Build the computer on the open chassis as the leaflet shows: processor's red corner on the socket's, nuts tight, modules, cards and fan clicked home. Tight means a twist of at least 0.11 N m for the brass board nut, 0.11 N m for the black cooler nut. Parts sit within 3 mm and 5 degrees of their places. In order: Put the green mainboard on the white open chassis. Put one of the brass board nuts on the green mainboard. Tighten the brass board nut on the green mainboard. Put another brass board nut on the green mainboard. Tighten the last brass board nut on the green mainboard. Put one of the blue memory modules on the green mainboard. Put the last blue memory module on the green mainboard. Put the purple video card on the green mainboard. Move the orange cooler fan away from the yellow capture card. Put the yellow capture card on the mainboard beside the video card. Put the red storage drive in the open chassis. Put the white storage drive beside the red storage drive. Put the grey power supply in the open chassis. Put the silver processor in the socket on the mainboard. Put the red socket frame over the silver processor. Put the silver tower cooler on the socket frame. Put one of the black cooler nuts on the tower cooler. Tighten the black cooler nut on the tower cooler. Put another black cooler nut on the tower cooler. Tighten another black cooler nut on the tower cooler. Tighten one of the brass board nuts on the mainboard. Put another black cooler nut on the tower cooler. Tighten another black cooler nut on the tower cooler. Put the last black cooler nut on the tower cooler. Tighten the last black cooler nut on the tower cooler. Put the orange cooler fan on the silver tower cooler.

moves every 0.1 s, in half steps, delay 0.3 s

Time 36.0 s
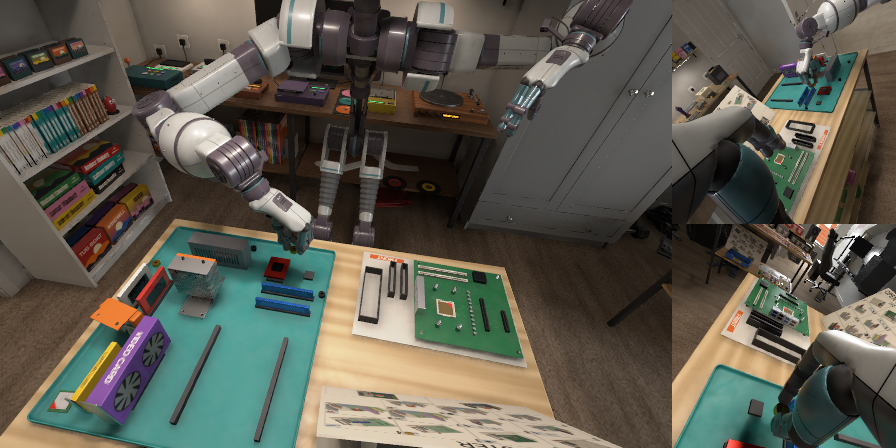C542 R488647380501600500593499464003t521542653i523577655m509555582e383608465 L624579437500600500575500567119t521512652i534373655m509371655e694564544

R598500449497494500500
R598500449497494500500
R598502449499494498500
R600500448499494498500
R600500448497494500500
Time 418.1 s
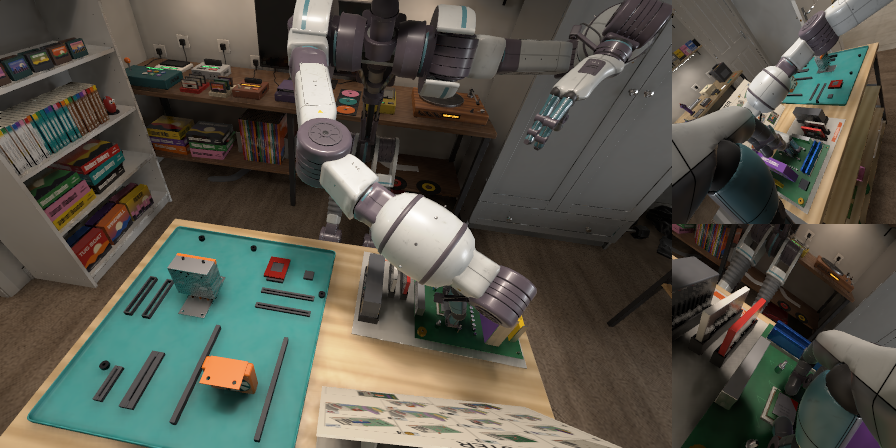C542 R583669357502600501517499599018t524531634i526583636m508556578e501589398 L635579423500600500575500567119t521512652i534373655m509371655e705564531

R497504500
R499502496
R502502496
R505502496
R507502499
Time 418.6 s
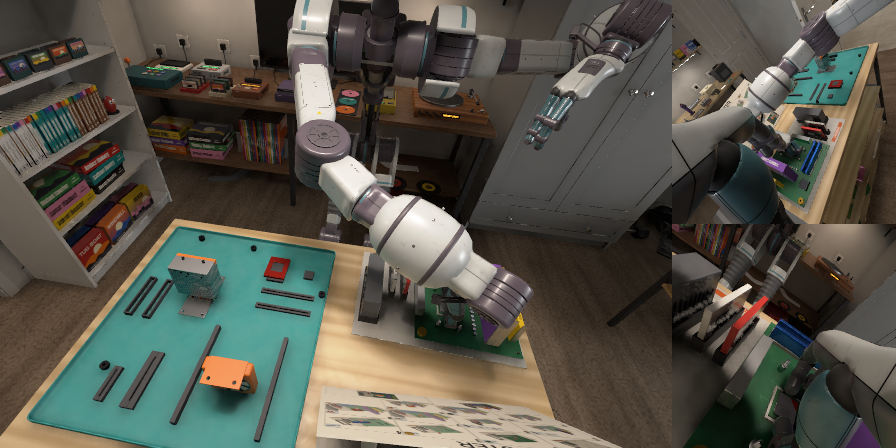C542 R583670357502600501517498599018t524531634i526583635m508556578e500590398 L635579423500600500575500567119t521512652i534373655m509371655e705564531

R506502501
R503502503
R501502504
R499502506
R498502504
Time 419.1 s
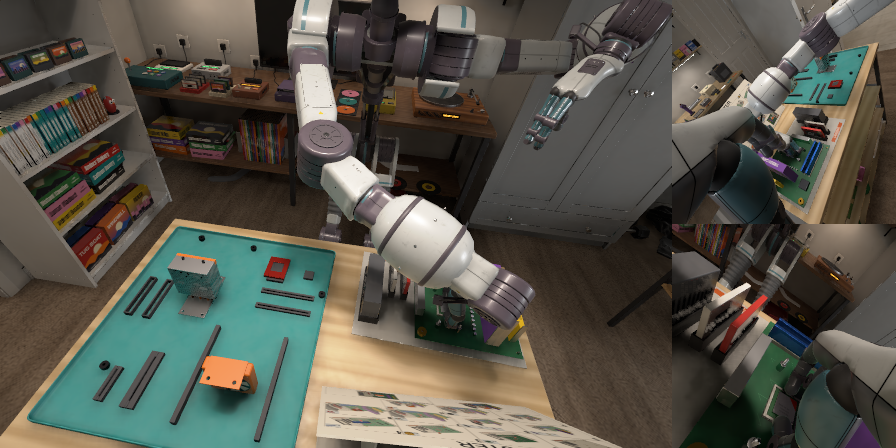C542 R584670357502600501517499599018t525531634i526583635m508556578e501591398 L634579423500600500575500567119t521512652i534373655m509371655e705564531

R498502501
R499502498
hold
hold
hold
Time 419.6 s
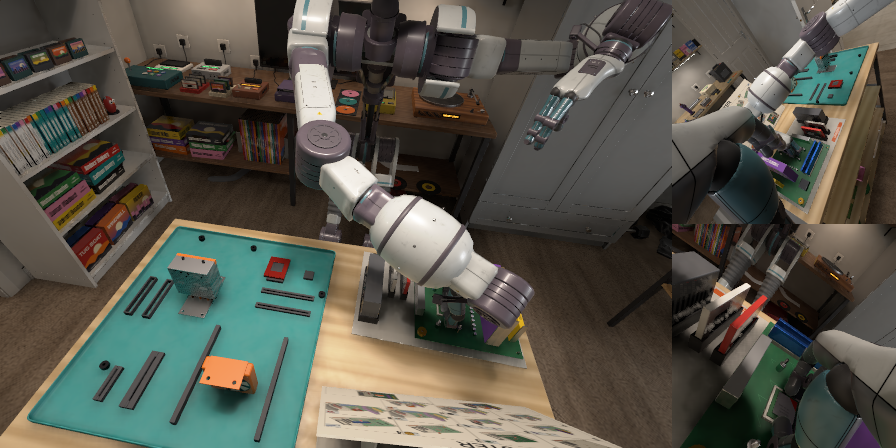C542 R584670357502600501517499599018t525531634i526582635m508556578e500591398 L635579423500600500575500567119t521512652i534373655m509371655e705564531

Rt500504499i501497499
Rt501500500i500499500
Rt500499500i500501500
hold
Rt500498500i500502500
Rt500498500i500502500
Rt500494500i499507500m500500501
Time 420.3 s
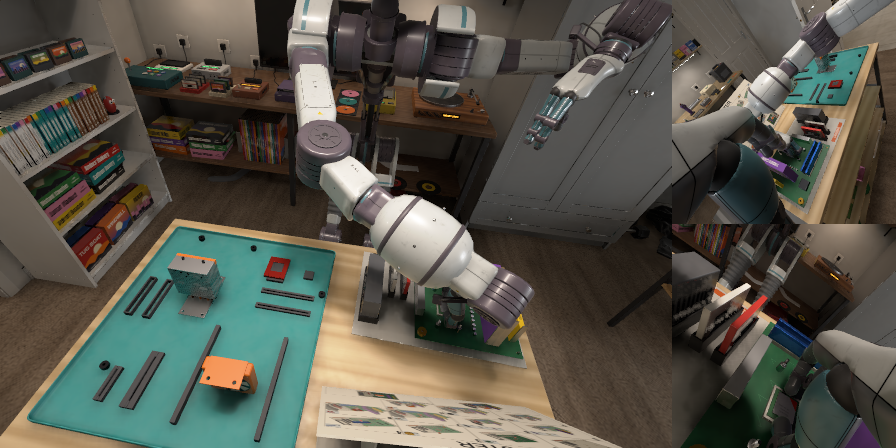C542 R583670357502600501517499599018t525531634i526583635m508556578e501591398 L634579423500600500575500567119t521512652i534373655m509371655e705564531

Ri499508500m500499506
Rt499495500i499508500m500500507
Rt499500499i500502500m500500507
Rt499502499i500499500m500500507
Rt500503499i500497500m500500506
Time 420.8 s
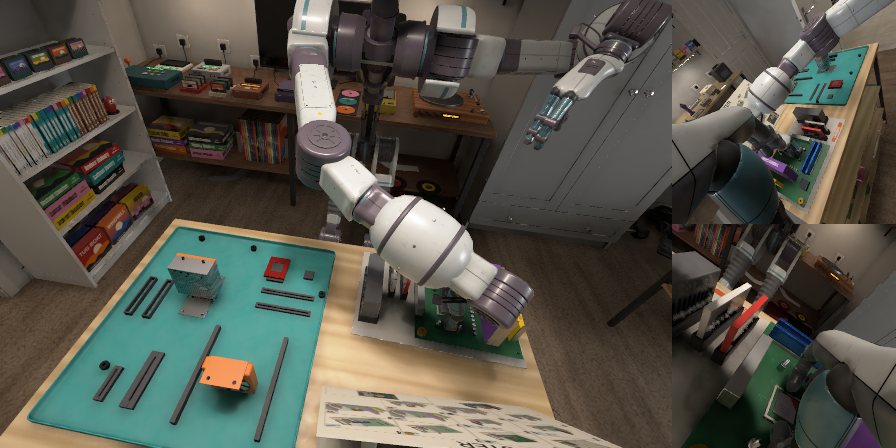C542 R583670357502600501517499599027t525525634i525590635m508555582e501591398 L634579423500600500575500567119t521512652i534373655m509371655e705564531

R500498500t500502500i500498500m500499506
hold
hold
hold
R502492499
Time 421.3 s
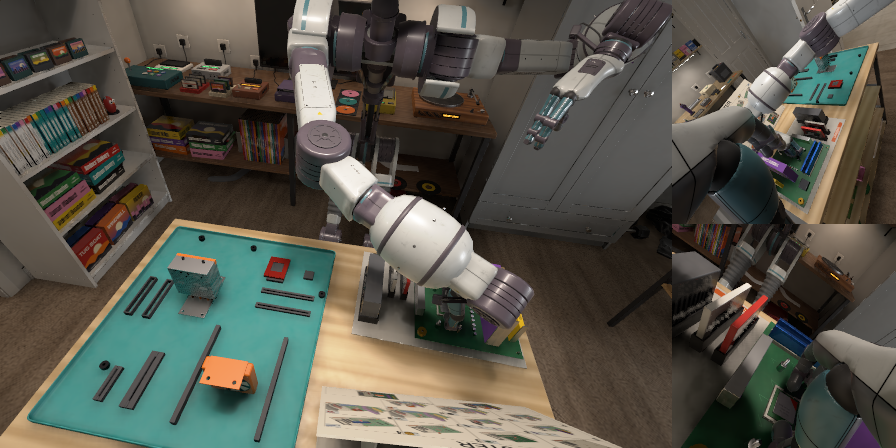C542 R583670357502600501517499599025t524527633i525589635m508555592e501591398 L634579423500600500575500567119t521512652i534373655m509371655e705564531

R504476499
R512464495501500502500
R527458488501500504500e540472501
R532462486e551472502
R528472490e543480501
R515486493501500502500
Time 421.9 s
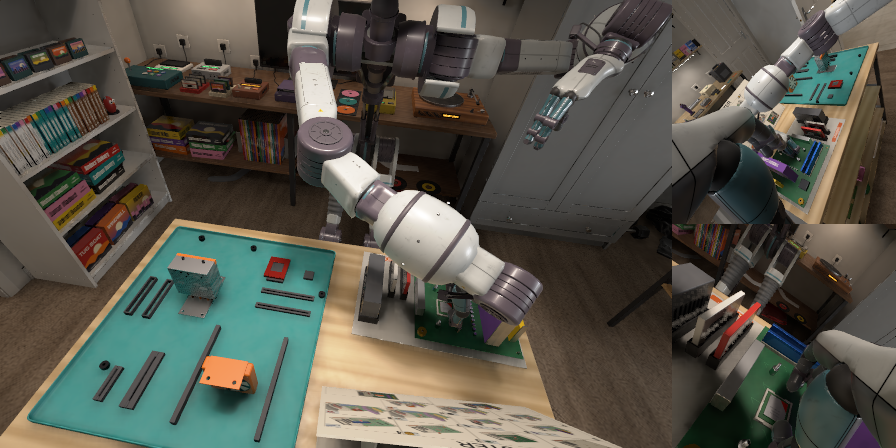C542 R586663356501600502517498599024t524527633i525589635m508554593e504587397 L634579423500600500575500567119t521512652i534373655m509371655e705564531

hold
hold
hold
R501500502
R501496502
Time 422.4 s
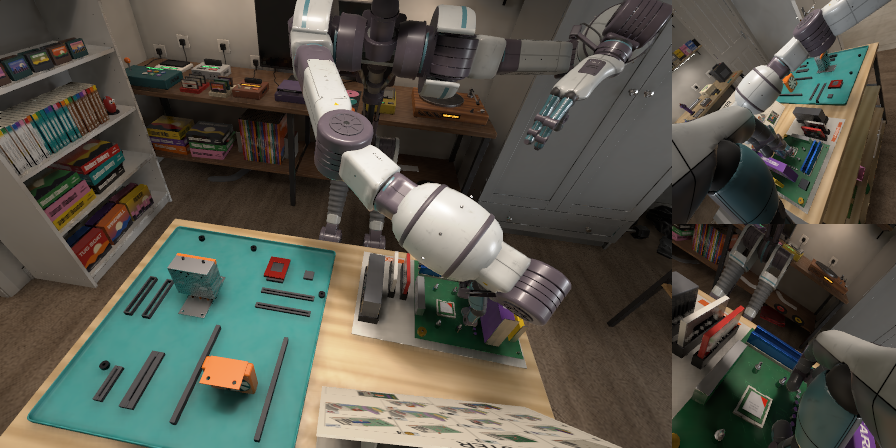C542 R590659354500600502517498599024t524527633i525589635m508554593e511584398 L634579423500600500575500567119t521512652i534373655m509371655e705564531

R500492500
R499490498
hold
hold
hold
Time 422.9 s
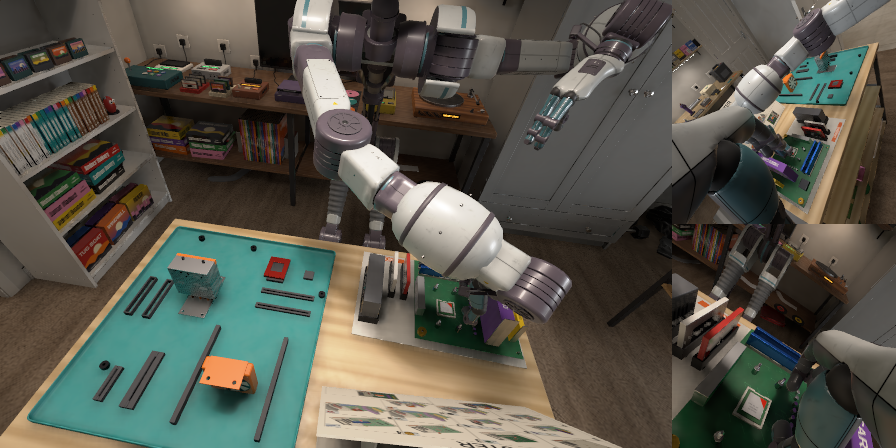C542 R590658354500600502517498599024t524527633i525589635m508554593e510584398 L635579423500600500575500567119t521512652i534373655m509371655e705564531

hold
Rt500498504i500505507m500500505
Rt500488515i501517517m499502525
Rt502472519i505531518m498527550
Rt498465514i507533510m500567554
Rt498472505i507519503m501565536
Rt497485500i505506501m502549513
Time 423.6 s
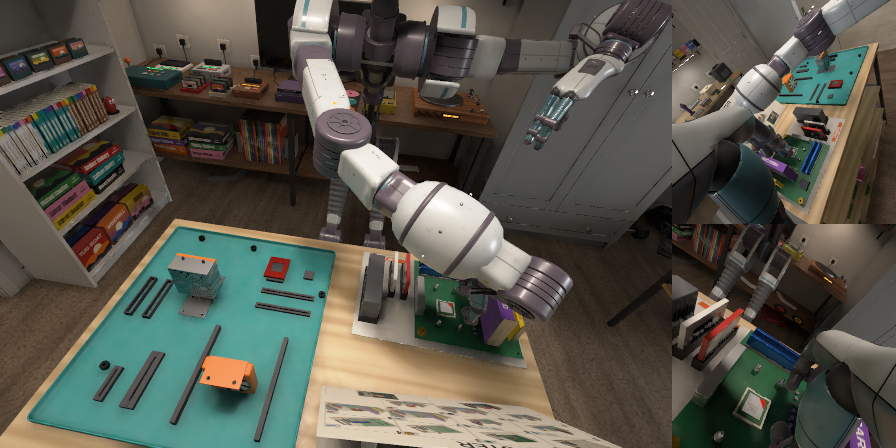C542 R590658354500600502517498599036t524520643i525601648m508554608e510584398 L634579423500600500575500567119t521512652i534373655m509371655e705564531

Rt498494499i503503500m502522501
hold
R500498500t499503501i500498500m501498499
R498482501500502500500t500507501i500493500m500492499
R490464503500506500500t500510501i500490500m500489499
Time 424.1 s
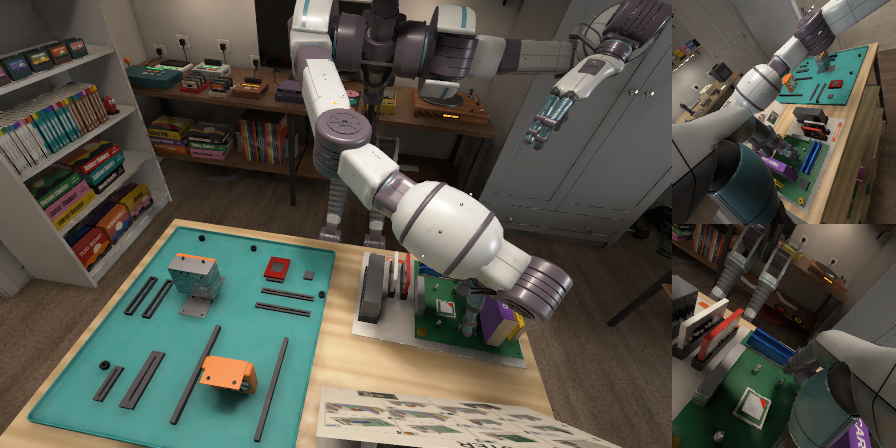C542 R590658354500600502517498599119t522487652i533627655m508626655e510584398 L634579423500600500575500567119t521512652i534373655m509371655e705564531

R464448507500514500500t500511501i500490500m500489500
R437444511500522500500t500510500i500490500m500489500e384472480
R416452515500530500500t500510500i500489500m500489500e358478486
R406468519502536499500t500511500i500489500m500489500e348490496
R402486520502538499500t500511500i500489500m500489500e349502509
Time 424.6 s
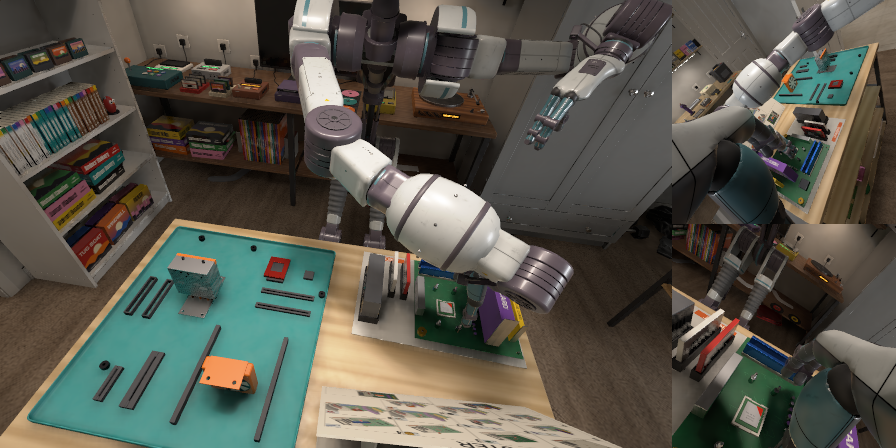C542 R587651355500600502522498598101t522497653i534618654m509618654e502581396 L635579423500600500575500567119t521512652i534373655m509371655e705564531

R402494520502538499500t500511500i500489500m500489500e355504520
R402498520504536499500t500510500i500489500m500489500e363504529
R402500520504536499500t500509500i500489500m500489500e368504535
R402502520502536499500t500509500i500495500m500495500e371502542
R402500520502538499500t500509500i500495500m500495500e375500550
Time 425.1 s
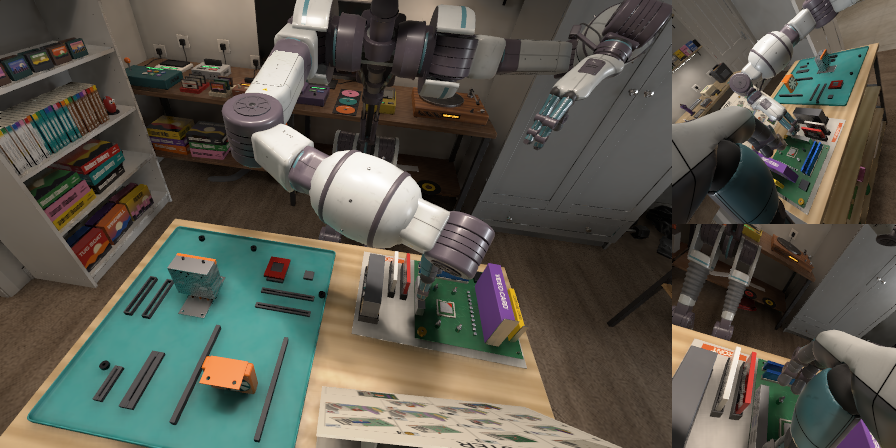C542 R563643360499600500551500586068t521512653i533601654m509601654e463577396 L634579423500600500575501567119t521512652i534373655m509371655e705564531

R402500520502538499500t500499500i500499500m500499500e380498556
R402502520502536499500t500502499i500495499m500496499e387498561
R403500521502536499500t500501500i500498500m500499500e393496566
R405500520502536499500t500502500i501500500e398494572
R405502520500536500500t500506499i500499500m500499500e404492575
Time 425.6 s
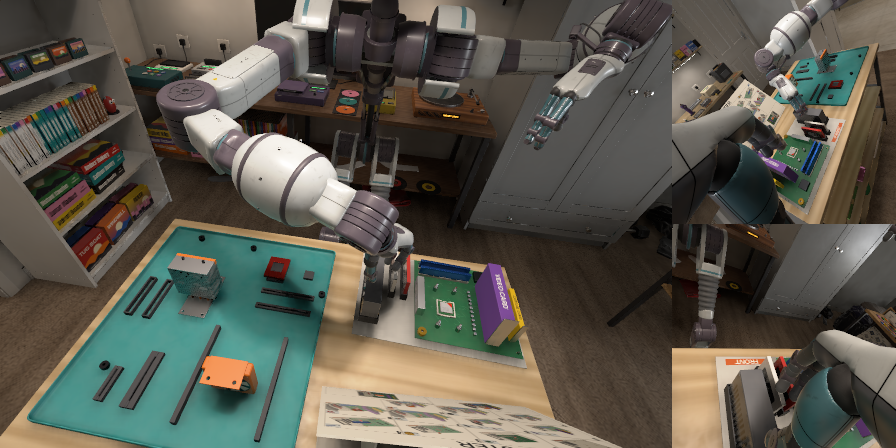C542 R537643365500600501578500563045t521525654i533591655m509590654e429577408 L634579423500600500575501567119t521512652i534373655m509371655e705564531

R403500518500536500500t500502500i500500501m500500501e408492580
R402500520502536499500t500503500i500499500m500499500e414492585
R405500520502536499500t500506499i500497499m500497499e420490588
R405502520500536500500t500499500i500500499m500500499e425490591
R405508520500536500500t500498500i500501500m500501500e432492590
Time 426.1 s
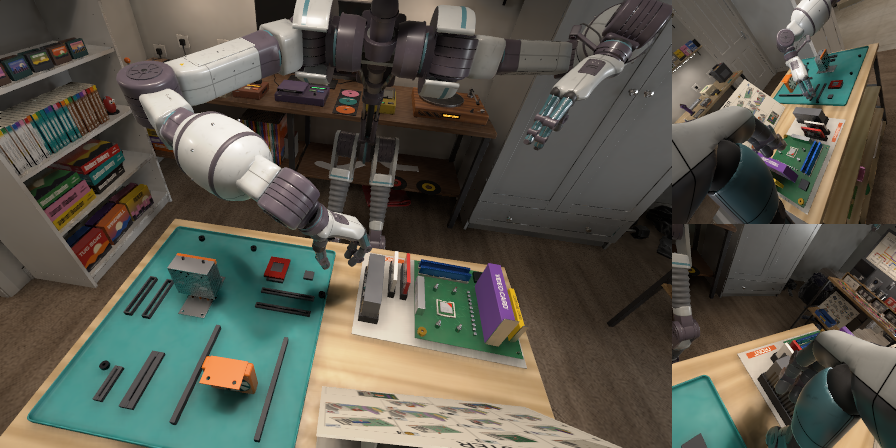C542 R508643371501600500595499530041t522528653i534589655m509589654e397574432 L634579423500600500575500567119t521512652i534373655m509371655e705564531

R405514520500536500500m500502501e439492593
R409526519500534500500e448498588
R423538514500528500500e462504570
R444548511500522500500e475510552
R468542506500512500500e489510527
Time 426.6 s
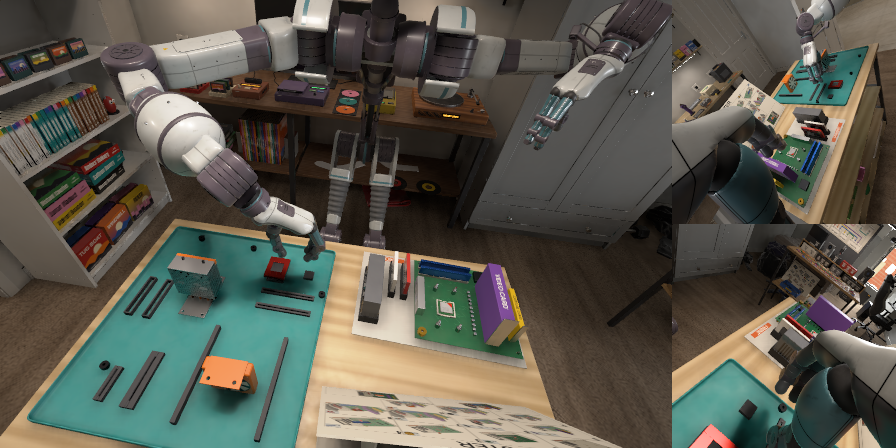C542 R485645376501600500600499499041t521527653i534589654m509589654e382572452 L634579423500600500575500567119t521512652i534373655m509371655e705564531

R487532503500504500500
R500516500
hold
hold
hold
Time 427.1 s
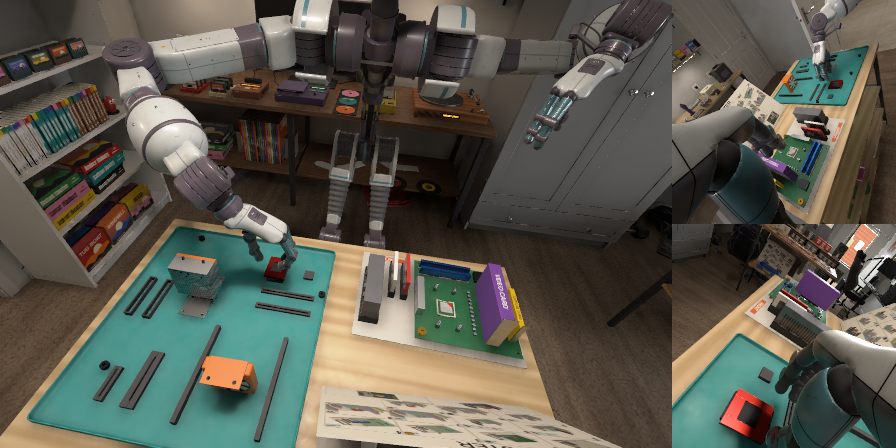C542 R472655378502600500598498483041t521527653i534589654m509589654e376575464 L634579423500600500575500567119t521512652i534373655m509371655e705564531

R503512510
R507526520
R510540528
R510544528
R507540520
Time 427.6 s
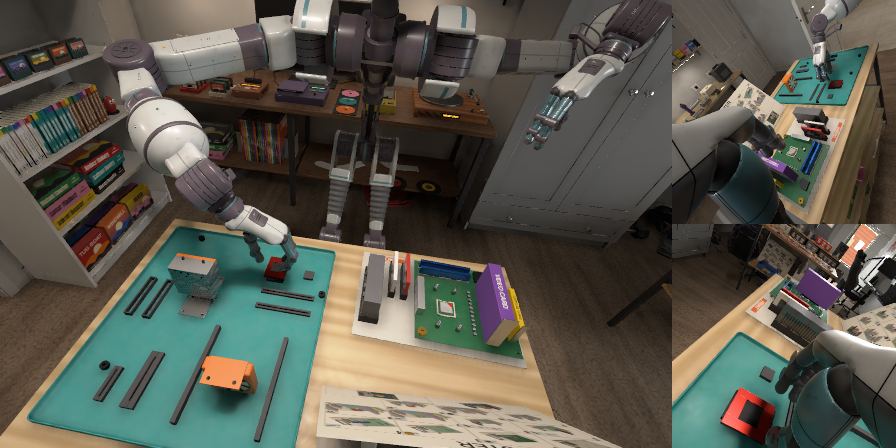C542 R472656379501600500598499483041t521527653i534589654m509589654e376575464 L634579423500600500575500567119t521512652i534373655m509371655e705564531

R502528509
R500516503
Re500494497
R500502500
hold
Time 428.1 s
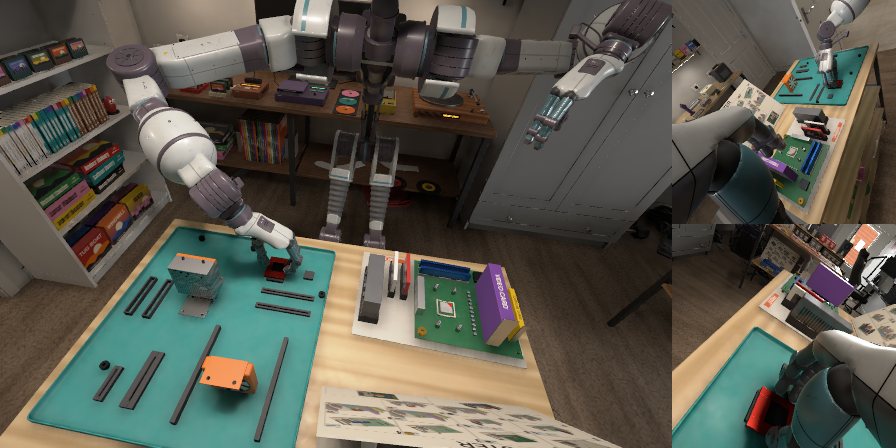C542 R474666385501600500598499483041t521527653i534589654m509589654e376579466 L634579423500600500575500567119t521512652i534373655m509371655e705564531

Rt500502500i500499500m500498500
Rt500505500i500496500m500495500
hold
Ri500496500m500495500
Rt500504500i500496500m500500499
Rt500504500i500496500
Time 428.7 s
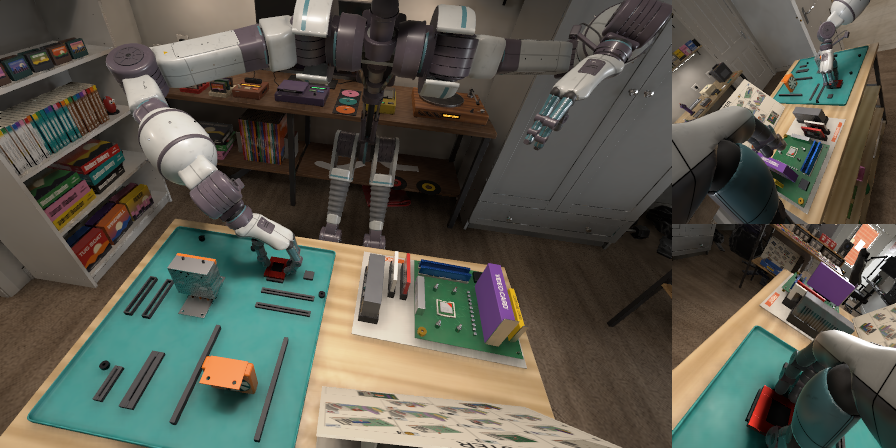C542 R474667385501600500598499483040t521527653i534588654m509588655e376578466 L634579423500600500575500567119t521512652i534373655m509371655e705564531

Rt500499500i500496500
Rt500502500i500499500m500497500
Rt501507498i499497499m500494499
Rt501512497i499495498m500492498
Rt501513497
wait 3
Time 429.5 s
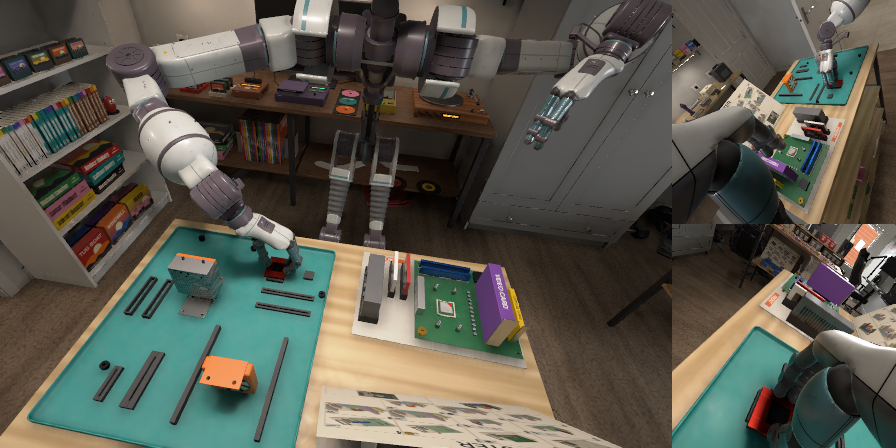C542 R474667385501600500598499483035t521530653i534583654m509587655e376578466 L635579423500600500575500567119t521512652i534373655m509371655e705564531

hold
R499494498
R499486498
R500482500
R500484500
R500488500
hold
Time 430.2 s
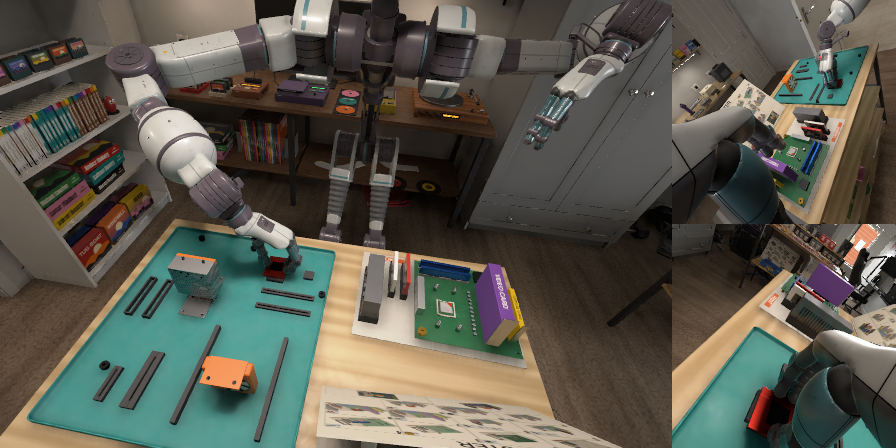C542 R474665385501600500598499483034t521530653i534583654m510587655e376578466 L634579423500600500575500567119t521512652i534373655m509371655e705564531

hold
hold
R502482499
R504462499
R517440496
